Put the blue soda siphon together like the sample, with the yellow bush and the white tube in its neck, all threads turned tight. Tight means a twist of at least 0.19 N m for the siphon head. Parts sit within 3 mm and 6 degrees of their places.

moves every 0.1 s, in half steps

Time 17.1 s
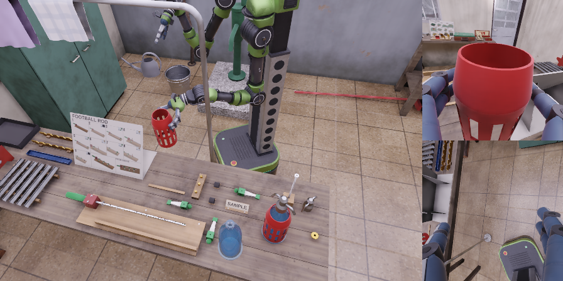C550 R408710627455585472506534594126t500425646i512574647m488574647e469747654 L424733478441519422420500560094t500556645i512444646m488444646e544757543

L484408570500548500500
L480412564500548502500
L479416560498548502500
L479418556498546502500
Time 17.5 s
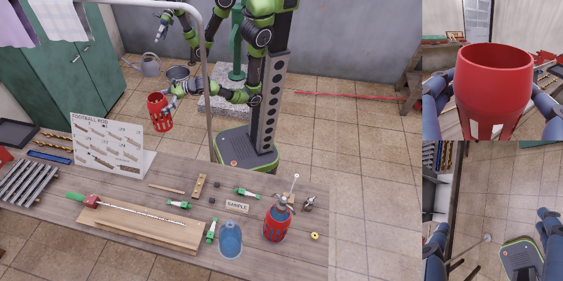C550 R408710627455585472506534594126t500425646i512574647m488574647e469747654 L420718490421518441440500580094t500556645i512444646m488444646e538757541

L481420554500546502500
L482420552500546502500
L486418551502548500500
L492416551500546500500
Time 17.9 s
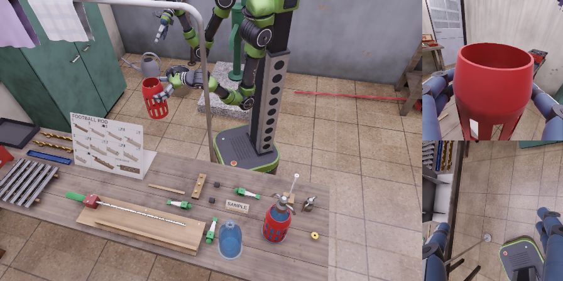C550 R408710627455585472506534594126t500425646i512574647m488574647e469747654 L417706499409518461461500592094t500556645i512444646m488444646e527755534

L499416552500546500500
L507422552500540500500
L514428549500536500500
L518440545500528500500
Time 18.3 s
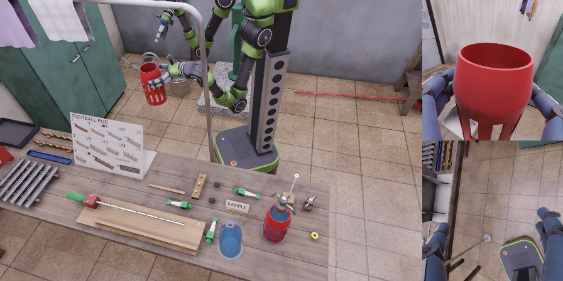C550 R408710626455585472506534594126t500425646i512574647m488574647e469747654 L416690510402518488488500599094t500556645i512444646m488444646e514751525

L519452536500524500500
L514470523
hold
hold
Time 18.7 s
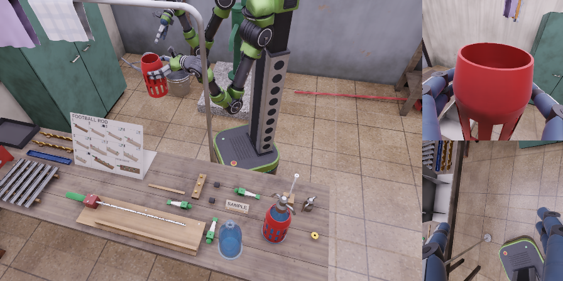C550 R408710627455585472506534594126t500425646i512574647m488574647e469747654 L418684515402518498498500600094t500556645i512444646m488444646e509749521

hold
hold
B499501499
B494502496
B487505491
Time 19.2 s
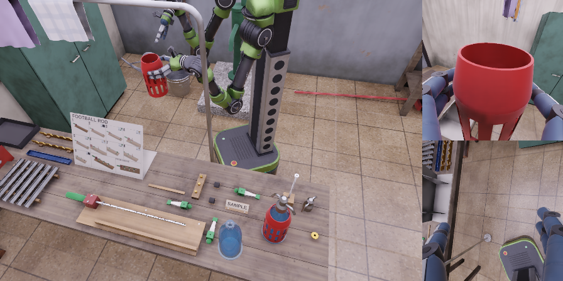C550 R409710627455585472507534594126t500425646i512574647m488574647e471747654 L418684515402518499499500600094t500556645i512444646m488444646e510749521

B479507485
B472510481
B465513477
B460516472
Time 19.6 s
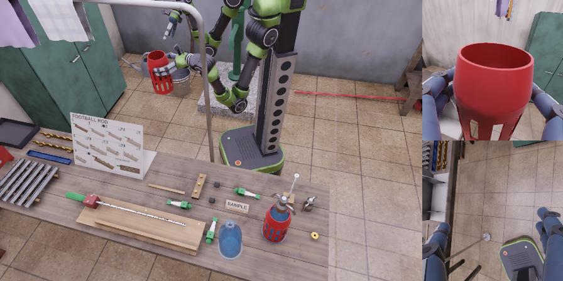C550 R423710634453585475512534593126t500425646i512574647m488574647e486747657 L427684521402518504504500600094t500556645i512444646m488444646e518749522

B455517468
B450519465
B445521462
B442523458
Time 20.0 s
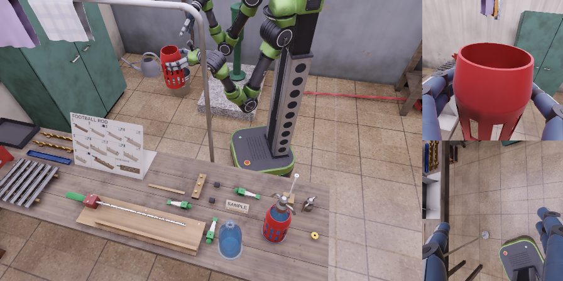C550 R449710643451585480522534591126t500425646i512574647m488574647e515747660 L441684531403518515515500599094t500556645i512444646m488444646e532749523

B439525456
B436526455
B434526454
B433527453
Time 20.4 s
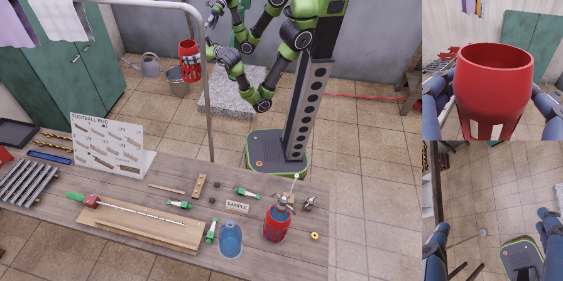C550 R486710652449585487534534588126t500425646i512574647m488574647e552747660 L463684542406518528528500596094t500556645i512444646m488444646e551749521

B433527452
B433527452
B435526454
B436525455
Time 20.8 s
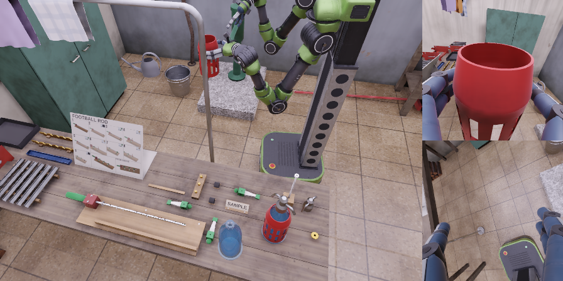C550 R525710656447585494546534582126t500425646i512574647m488574647e591747654 L486684550411518541541500591094t500556645i512444646m488444646e571749517

L500500498 B439524457
B442523459
B447521462
B451519465
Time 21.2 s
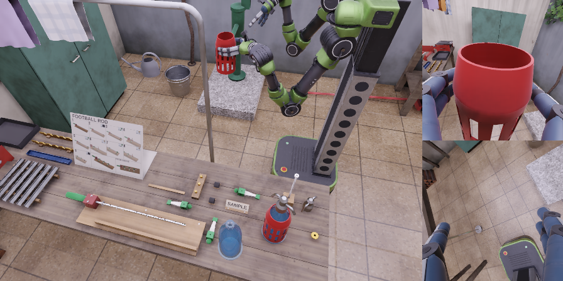C550 R559710654447585501556534576126t500425646i512574647m488574647e625747644 L507684554416518552552500585094t500556645i512444646m488444646e587749511

B456517469
B461515473
B468512477
B474510482
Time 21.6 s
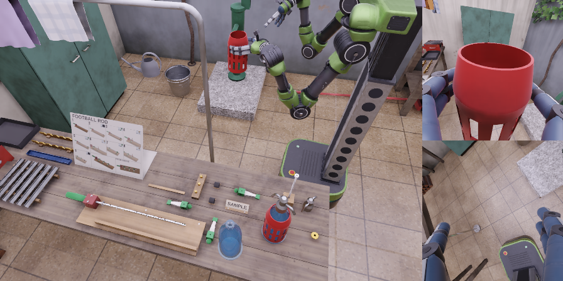C550 R581710651447585505562534571126t500425646i512574647m488574647e646747635 L522684555421518559559499580094t500556645i512444646m488444646e598749506

B481507487
B488504492
B495502496
B497502499
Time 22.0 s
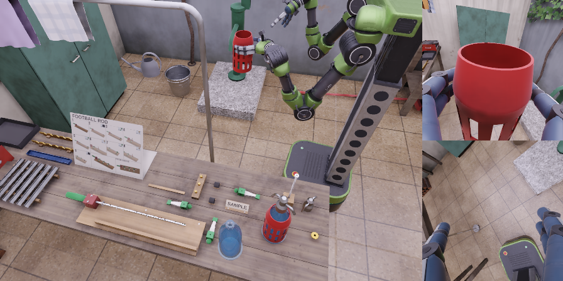C550 R589710649447585507564534569126t500425646i512574647m488574647e653747632 L527684555423518561562499579094t500556645i512444646m488444646e601749504

B496505500
B492510500
B488514500
B483518500
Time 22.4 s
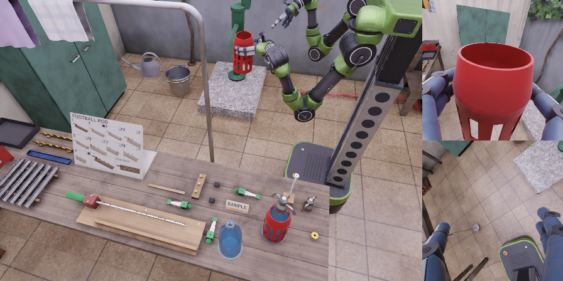C550 R590710646447585507564534569126t500425646i512574647m488574647e655747627 L527684552423518561562500579094t500556645i512444646m488444646e603749499

B480522500
B477527500
B474530500
B471533500
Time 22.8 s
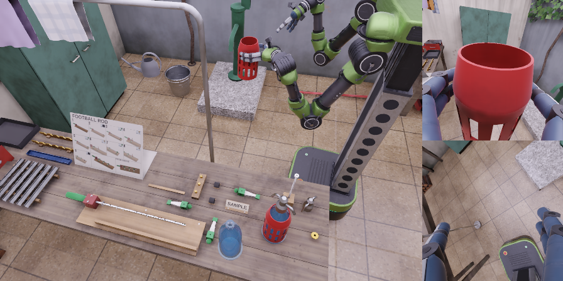C550 R595710631447585507564534569126t500425646i512574647m488574647e659747613 L533684538423518561562500579094t500556645i512444646m488444646e607749485

B469536500
B466540500
B463543500
B461545500
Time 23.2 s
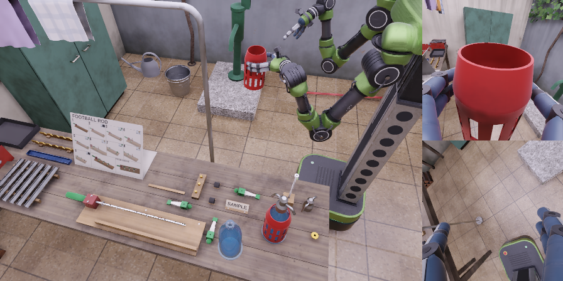C550 R601710610447585507564534569126t500425646i512574647m488574647e666747592 L539684516423518561562500579094t500556645i512444646m488444646e614749464

B459547500
B457550500
B455552500
B453553500
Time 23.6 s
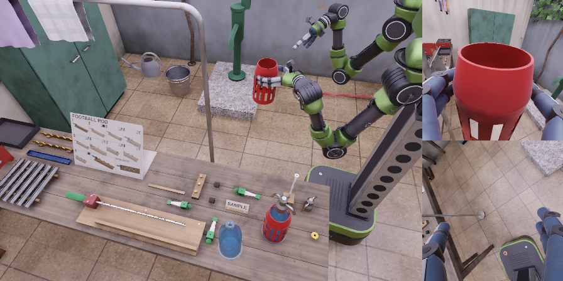C550 R610710583447585507564534569126t500425646i512574647m488574647e675747565 L548684489423518561562500579094t500556645i512444646m488444646e623749437

B452554500
B452556500
B452557500
B451557500
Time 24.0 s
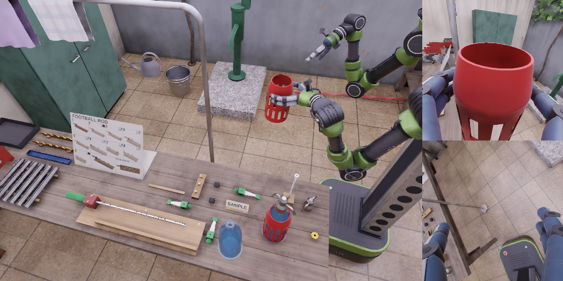C550 R620710552447585507564534569126t500425646i512574647m488574647e685747535 L558684459423518561562500579094t500556645i512444646m488444646e632749407

B451556500
B451556500
B451555500
B452555500
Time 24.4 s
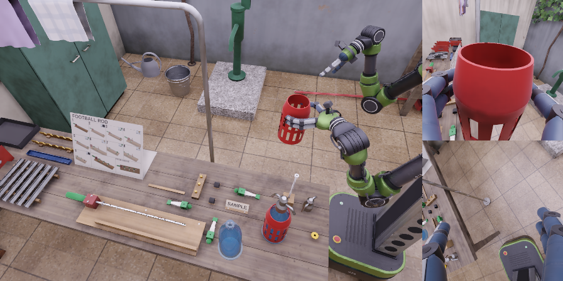C550 R630710522447585507564534569126t500425646i512574647m488574647e695747504 L568684428423518561562499579094t500556645i512444646m488444646e642749376

B454554500
B455552500
B457550500
B458548500
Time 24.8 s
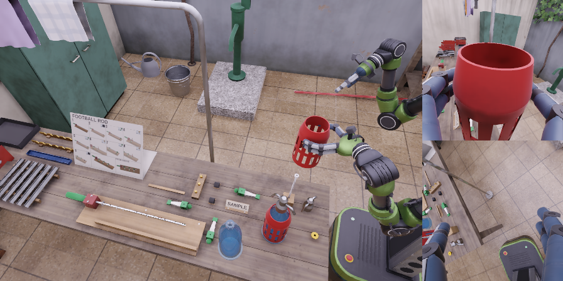C550 R638710496447585507564534569126t500425646i512574647m488574647e704747476 L576684403423518561562499579094t500556645i512444646m488444646e652749348

B461545500
B463542500
B465540500
B468537500
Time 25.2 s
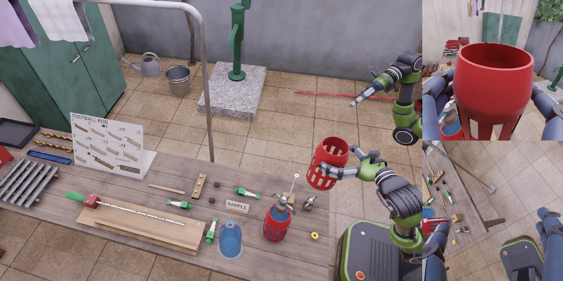C550 R647710469447585507564534569126t500425646i512574647m488574647e711747452 L584684376423518561562499579094t500556645i512444646m488444646e659749324

B471534500
B474530500
B477526500
B481522500
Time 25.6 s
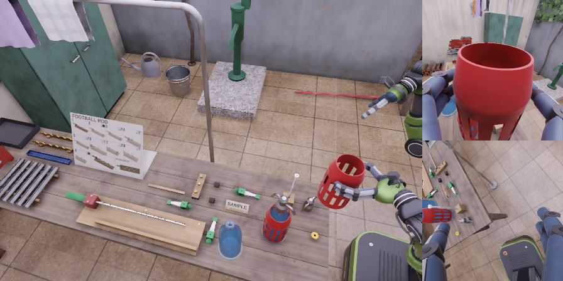C550 R652710452447585507564534569126t500425646i512574647m488574647e717747435 L590684359423518561562499579094t500556645i512444646m488444646e665749307

B484519500
B487515500
B491510500
B495506500
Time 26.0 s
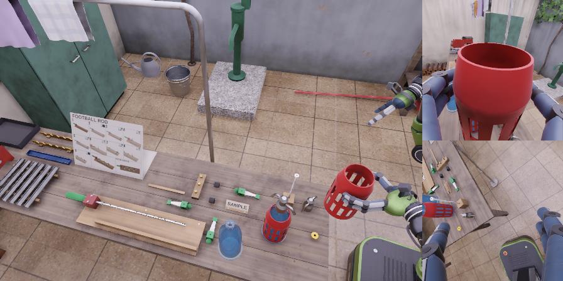C550 R655710444447585507564534569126t500425646i512574647m488574647e719747427 L592684350423518561562499579094t500556645i512444646m488444646e667749299

hold
B500505498
B500513496
B500523492
